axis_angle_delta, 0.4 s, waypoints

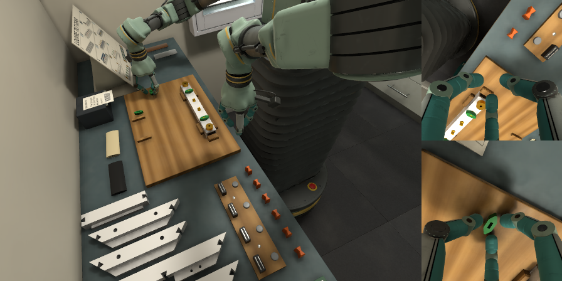R 527 -280 799, 0 0 -100, -100 7 0, 27, tips 0 -22 146, 19 10 146, -19 10 146. L 349 161 905, 0 0 -100, 39 92 0, 26, tips 0 21 147, 18 -11 147, -18 -11 146. Base. Camera 558 547 1368, -20 -61 -77, -91 40 -8

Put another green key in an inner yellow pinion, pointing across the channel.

right position: 0.0 0.0 -0.3; gripper: 1.8; thumb: 0.0 0.5 0.0; index: -0.4 -0.2 0.0; middle: 0.4 -0.2 0.0
left position: 0.0 0.0 -0.1; rotation: 0.73 0.23 0.64 0.2; gripper: 2.6; thumb: 0.0 0.0 0.0; index: -0.1 0.1 0.0; middle: 0.1 0.1 0.0
base: 0.0 0.0 0.0
